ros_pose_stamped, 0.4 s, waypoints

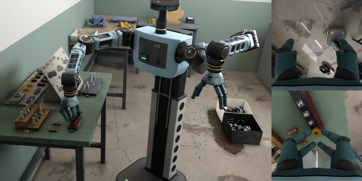R 580 -153 72, 0 0 -100, -21 98 0, 26, tips 19 -21 131, 19 21 131, -19 9 127, -19 -10 127. L 329 473 317, 0 0 -100, 0 -100 0, 112, tips 19 66 131, 19 -66 131, -19 -66 131, -19 66 131. Base. Camera 1428 949 867, -71 -57 -41, -64 76 5
right_pose: {position: {x: 0.5802, y: -0.1532, z: 0.0715}, orientation: {x: -0.104, y: 0.995, z: -0.002, w: 0.001}}
right_gripper: {position: 0.0257}
right_thumb: {thumb_x: 0.0186, thumb_y: -0.0213, thumb_z: 0.1310}
right_index: {index_x: 0.0186, index_y: 0.0207, index_z: 0.1309}
right_middle: {middle_x: -0.0186, middle_y: 0.0093, middle_z: 0.1270}
right_ring: {ring_x: -0.0186, ring_y: -0.0096, ring_z: 0.1268}
left_pose: {position: {x: 0.3290, y: 0.4732, z: 0.3175}, orientation: {x: 1.000, y: 0.000, z: -0.001, w: 0.001}}
left_gripper: {position: 0.1117}
left_thumb: {thumb_x: 0.0186, thumb_y: 0.0661, thumb_z: 0.1310}
left_index: {index_x: 0.0186, index_y: -0.0662, index_z: 0.1310}
left_middle: {middle_x: -0.0186, middle_y: -0.0662, middle_z: 0.1310}
left_ring: {ring_x: -0.0186, ring_y: 0.0661, ring_z: 0.1310}
base: {forward: 0.0000, left: 0.0000, turn_left: 0.000}

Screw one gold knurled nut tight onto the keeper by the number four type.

right_pose: {position: {x: 0.5664, y: -0.1385, z: 0.0715}, orientation: {x: -0.610, y: 0.792, z: -0.001, w: 0.001}}
right_gripper: {position: 0.0068}
right_thumb: {thumb_x: 0.0186, thumb_y: -0.0164, thumb_z: 0.1310}
right_index: {index_x: 0.0186, index_y: 0.0161, index_z: 0.1309}
right_middle: {middle_x: -0.0186, middle_y: 0.0148, middle_z: 0.1310}
right_ring: {ring_x: -0.0186, ring_y: -0.0151, ring_z: 0.1309}
left_pose: {position: {x: 0.3292, y: 0.4733, z: 0.3175}, orientation: {x: 1.000, y: 0.000, z: -0.001, w: 0.000}}
